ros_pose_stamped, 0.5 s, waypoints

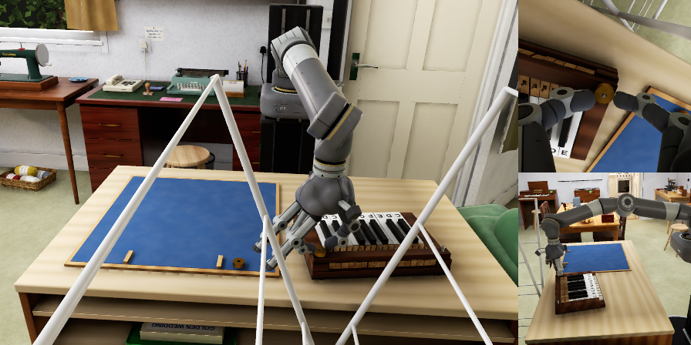R 825 46 66, 0 0 -100, 39 -92 0, 21, tips 0 -23 158, 30 125 157, 0 21 161, -30 125 157. Base. Camera 1553 -67 570, -91 -3 -42, -4 100 3
pose: {position: {x: 0.8247, y: 0.0457, z: 0.0663}, orientation: {x: 0.980, y: 0.199, z: 0.001, w: 0.000}}
gripper: {position: 0.0206}
thumb: {thumb_x: 0.0000, thumb_y: -0.0232, thumb_z: 0.1580}
index: {index_x: 0.0303, index_y: 0.1247, index_z: 0.1570}
middle: {middle_x: 0.0000, middle_y: 0.0207, middle_z: 0.1606}
ring: {ring_x: -0.0303, ring_y: 0.1248, ring_z: 0.1567}
base: {forward: 0.0000, left: 0.0000, turn_left: 0.000}

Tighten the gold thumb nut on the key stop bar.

pose: {position: {x: 0.8249, y: 0.0458, z: 0.0634}, orientation: {x: 0.980, y: 0.199, z: 0.001, w: 0.001}}
gripper: {position: 0.0026}
thumb: {thumb_x: 0.0000, thumb_y: -0.0110, thumb_z: 0.1512}
index: {index_x: 0.0303, index_y: 0.1167, index_z: 0.1630}
middle: {middle_x: 0.0000, middle_y: -0.0011, middle_z: 0.1490}
ring: {ring_x: -0.0303, ring_y: 0.1178, ring_z: 0.1627}
base: {forward: -0.0001, left: 0.0000, turn_left: 0.000}
